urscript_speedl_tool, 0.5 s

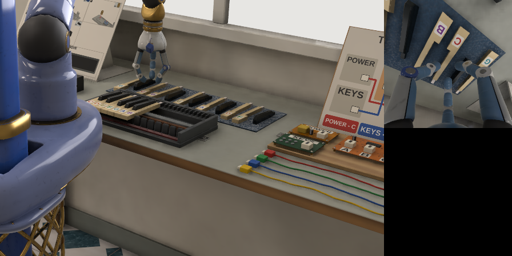R -97 564 1919, 0 100 1, -85 -1 52, 34, tips 0 -25 147, 21 12 147, -22 13 147. Base. Camera 611, 2 35 94, 100 -5 0

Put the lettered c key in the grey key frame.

speedl(in_tool([-0.002, 0.000, 0.025, 0.00, 0.00, 0.03]), a=5)
rq_move(193)
set_thumb([0.000, 0.000, 0.000])
set_index([0.000, 0.000, 0.000])
set_middle([0.000, 0.000, 0.000])
set_base([0.000, 0.000, 0.000])
